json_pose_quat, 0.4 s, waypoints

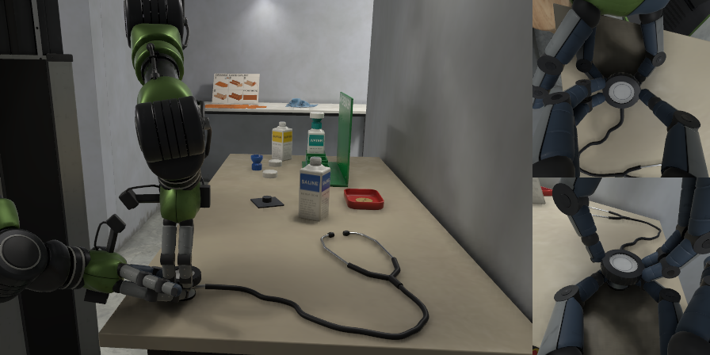R 395 -53 19, 75 61 -25, 66 -70 28, 60, tips 0 -19 145, 12 104 128, -12 13 143. L 397 -52 43, -1 -2 -100, -55 83 -1, 46, tips 0 33 145, 12 -30 146, -12 -30 146. Base. Camera 812 -499 344, -50 83 -25, 86 52 1
{"right": {"position": [0.395, -0.053, 0.019], "rotation": [0.117, -0.697, -0.370, -0.602], "gripper": 0.060, "thumb": [0.000, -0.019, 0.145], "index": [0.012, 0.104, 0.128], "middle": [-0.012, 0.013, 0.143]}, "left": {"position": [0.397, -0.052, 0.043], "rotation": [0.008, 0.288, -0.958, 0.006], "gripper": 0.046, "thumb": [0.000, 0.033, 0.145], "index": [0.012, -0.030, 0.146], "middle": [-0.012, -0.030, 0.146]}, "base": [0.000, 0.000, 0.000]}

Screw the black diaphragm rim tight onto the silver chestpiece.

{"right": {"rotation": [0.118, -0.698, -0.371, -0.601], "gripper": 0.045, "thumb": [0.000, 0.000, 0.137], "index": [0.012, 0.103, 0.128], "middle": [-0.012, -0.009, 0.132]}, "left": {"position": [0.395, -0.052, 0.043], "rotation": [0.006, -0.260, -0.966, 0.000], "gripper": 0.031, "thumb": [0.000, 0.019, 0.142], "index": [0.012, -0.021, 0.144], "middle": [-0.012, -0.021, 0.144]}}
